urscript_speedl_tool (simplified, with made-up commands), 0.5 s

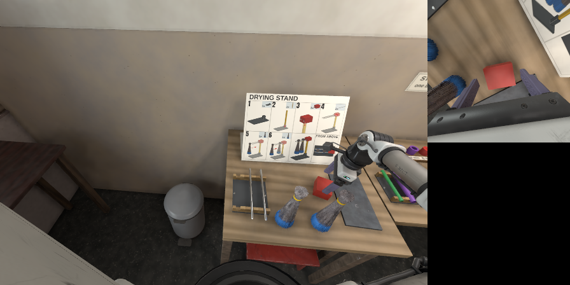R 431 614 404, -16 98 8, 44 0 90, 90. Base. Camera 686, 0 71 70, 100 0 0

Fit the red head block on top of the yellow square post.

speedl(in_tool([-0.014, 0.000, 0.078, -0.01, -0.01, 0.02]), a=5)
rq_move(47)
set_base([0.000, 0.000, 0.000])
